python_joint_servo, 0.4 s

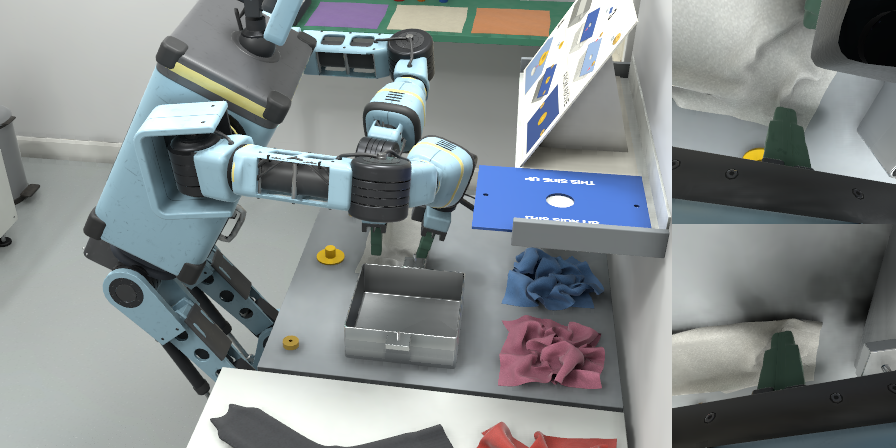R joints 124 22 -111 97 -72 76 68, 447 -84 40, -25 -1 -97, 2 -100 0, 0. L joints 122 -1 -105 103 91 -75 103, 354 -78 40, -1 0 -100, -2 -100 0, 0. Torso joints 386. Base. Camera 498 -1561 1041, -13 84 -53, 99 13 -2
right.servo_j([2.172, 0.390, -1.934, 1.693, -1.261, 1.328, 1.182])
right.gripper.move(0.000)
left.servo_j([2.131, -0.022, -1.831, 1.805, 1.582, -1.304, 1.801])
left.gripper.move(0.000)
torso.move(0.386)
base.move(0.000, 0.000, 0.000)

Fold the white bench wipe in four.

right.servo_j([2.167, 0.392, -1.932, 1.684, -1.254, 1.327, 1.193])
left.servo_j([2.117, -0.041, -1.835, 1.778, 1.571, -1.297, 1.815])
